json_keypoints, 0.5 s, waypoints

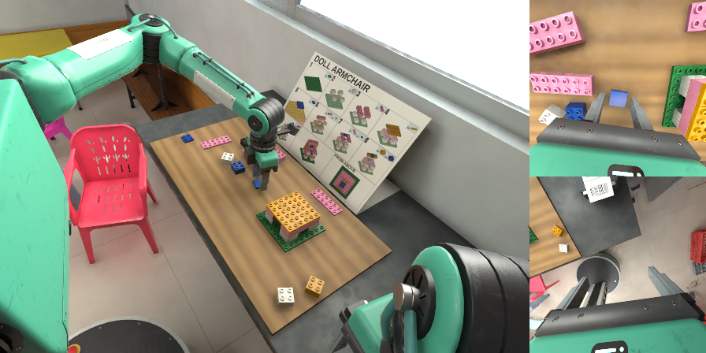R 443 -334 268, 0 0 -100, 0 -100 0, 110. L 568 221 30, 1 1 -100, -4 -100 -1, 47. Base. Camera 288 -346 642, 34 64 -69, 92 -39 8
{"right": {"points": [443.0, -334.2, 387.9, 442.7, -269.1, 267.9, 442.7, -399.1, 267.8]}, "left": {"points": [567.8, 220.5, 150.2, 567.3, 188.0, 30.0, 569.7, 254.7, 30.5]}, "base": [0.0, 0.0, 0.000]}

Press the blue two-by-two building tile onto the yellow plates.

{"right": {"points": [442.5, -333.8, 388.0, 442.4, -268.9, 267.9, 442.4, -398.9, 268.0]}, "left": {"points": [568.2, 219.6, 145.4, 568.6, 207.0, 25.3, 569.6, 233.7, 25.4]}, "base": [0.0, -0.1, 0.000]}
